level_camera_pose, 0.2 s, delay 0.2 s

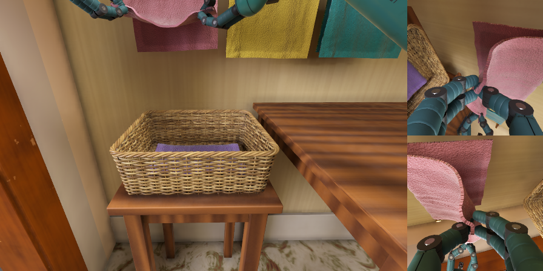R 8 -80 490, -67 23 71, 12 97 -21, 0, tips 0 -7 145, 12 5 147, -12 5 147. L -185 -88 485, 54 44 71, 11 -88 46, 0, tips 0 7 145, 12 -3 148, -12 -3 147. Base. Head 0 24. Camera 956, 0 41 91, 100 0 0
R502480372433523571512597479000t500500500i500500500m500500500 L454478371554544571511412546000t500500500i500500500m500500500 B500500500 E500500

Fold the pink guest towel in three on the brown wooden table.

R502476373433523571511597479000t500526484i500478488m500481490 L454474371555543571510411546000t500474484i500523487m500520489
